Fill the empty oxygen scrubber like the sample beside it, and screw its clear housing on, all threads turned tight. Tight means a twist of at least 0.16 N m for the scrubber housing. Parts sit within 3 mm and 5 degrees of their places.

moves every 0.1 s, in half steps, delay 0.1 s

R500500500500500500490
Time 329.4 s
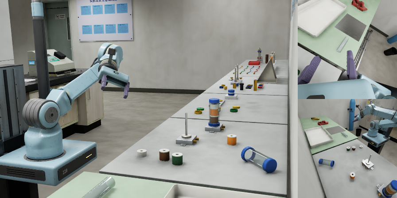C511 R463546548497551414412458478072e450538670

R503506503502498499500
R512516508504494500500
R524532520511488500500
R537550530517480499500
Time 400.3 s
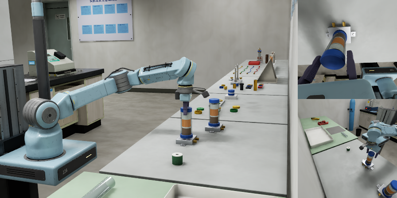C511 R540590632500600500489500401066e466556663

R529500507502394499500
R530500513502392499500
R525498517501392497500
R521498523501390497500
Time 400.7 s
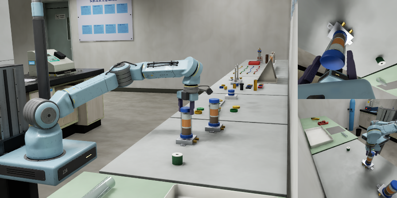C511 R546590633500600500564500423066e469548657

R516500526500392500500
R510500528500390500500
R503500531502392499500
R498498529502390499500e493468488
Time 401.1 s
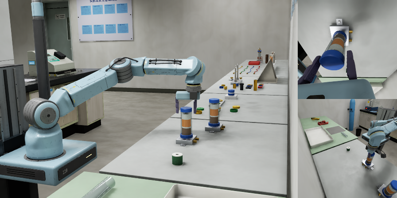C511 R549590640500600500600500506066e469541653

R492500527500390500500e489464490
R485500526500390500500
R480500524500390500500
R476500519502390499500
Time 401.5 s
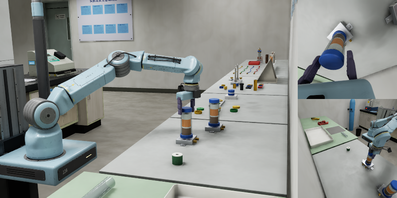C511 R547590645500600500571500571066e467535651

R473498512502390499500
R470498507499390498500e476450484
R470500502499392498500
R470498496500392500500
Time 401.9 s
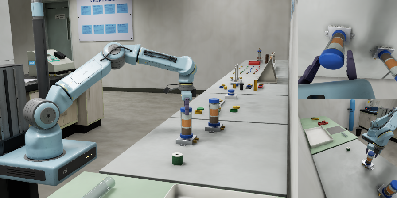C511 R541590648500600500495500600066e462525649

R473500488500390500500
R477500482502394499500
R480498480502400499500
R494498481500426500500
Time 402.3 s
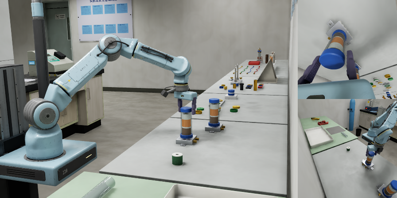C511 R535590644500600500419500559066e458514642

R504500483500452500481
R507502490500478500500e505502498
R503500497500494500500
hold
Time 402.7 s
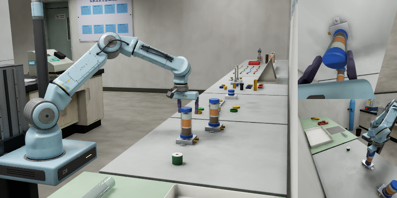C511 R535590642500600500408500539066e459514640

hold
hold
hold
R504500498500502500494
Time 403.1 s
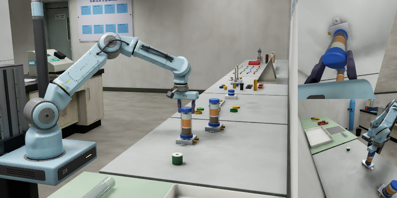C511 R535590642500600500408500539051e459514640

hold
hold
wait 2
R504500500500516500500e497512519
R506500504500536500500e496526541
